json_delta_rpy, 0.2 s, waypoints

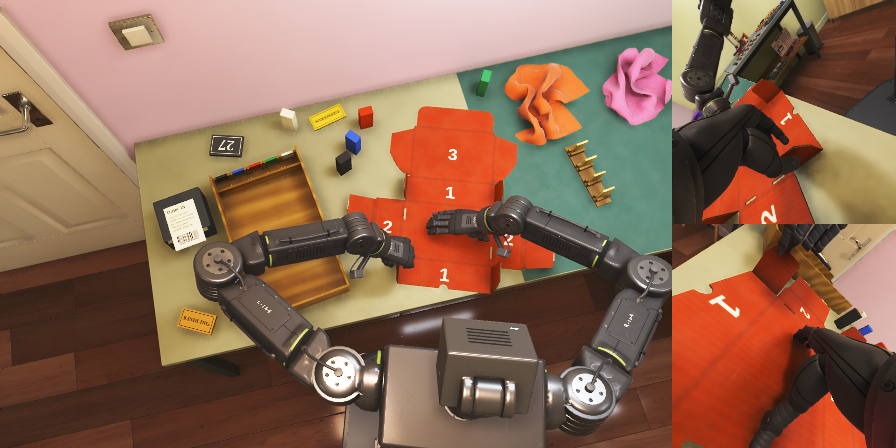R 458 -32 -3, 1 2 -100, 6 100 2, 81, tips 13 -32 88, 17 109 90, 3 113 90, -10 111 88, -25 104 71. L 352 111 72, 0 0 -100, 2 100 0, 11, tips 13 -23 104, 13 -57 105, 5 -37 63, -8 -34 56, -18 -33 50. Base. Camera 0 159 1448, 30 7 -95, 10 -99 -5

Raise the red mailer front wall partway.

{"right": {"position": {"x": -1.2, "y": -1.5, "z": -13.3}, "rotation": {"roll": -1.4, "pitch": 0.8, "yaw": 0.0}, "thumb": {"thumb_x": 0.2, "thumb_y": 1.9, "thumb_z": 2.2}, "index": {"index_x": 0.0, "index_y": 0.0, "index_z": 1.0}, "middle": {"middle_x": -0.9, "middle_y": -11.9, "middle_z": 7.0}, "ring": {"ring_x": 0.0, "ring_y": -0.6, "ring_z": 0.6}, "little": {"little_x": -1.0, "little_y": 1.6, "little_z": -2.3}}, "left": {"position": {"x": 1.7, "y": 1.1, "z": -14.4}, "rotation": {"roll": 0.0, "pitch": 0.1, "yaw": 0.1}, "grip": 0.07, "thumb": {"thumb_x": -1.0, "thumb_y": -4.0, "thumb_z": 0.0}, "index": {"index_x": 0.0, "index_y": 4.0, "index_z": 0.0}, "middle": {"middle_x": -0.3, "middle_y": -0.1, "middle_z": -0.3}, "ring": {"ring_x": -0.8, "ring_y": -0.1, "ring_z": -0.5}, "little": {"little_x": 0.2, "little_y": 0.0, "little_z": 0.0}}, "base": {"forward": -0.1, "left": 0.0, "turn_left": 0.0}}
